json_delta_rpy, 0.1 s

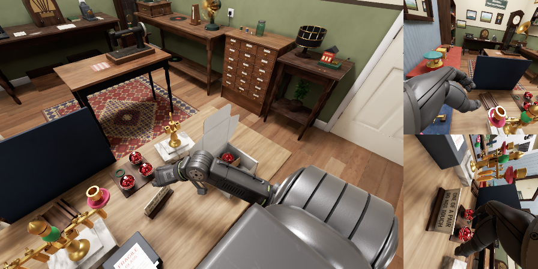R 453 -198 116, 55 -19 -81, 35 94 2, 50, tips 12 -3 104, 12 82 105, 5 36 62, -8 34 55, -18 33 50. L 460 343 341, 19 -72 -67, -96 -26 0, 26, tips 12 -20 105, 20 -58 105, 5 -59 105, -9 -34 55, -18 -33 50. Base. Head -43 45. Camera 111 -55 691, 51 -49 -71, -69 -73 0

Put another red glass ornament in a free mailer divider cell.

{"right": {"position": {"x": 16.2, "y": 17.2, "z": -2.0}, "rotation": {"roll": -0.7, "pitch": 0.0, "yaw": 0.5}}}
